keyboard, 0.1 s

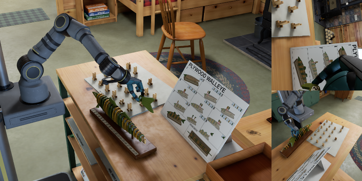R 20 868 1318, 38 87 -32, 64 0 77, 11, tips 13 22 104, 13 55 105, 5 38 53. Base. Camera 1059, 0 53 85, 100 0 0

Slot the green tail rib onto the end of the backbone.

> d3 s24 e2 x11
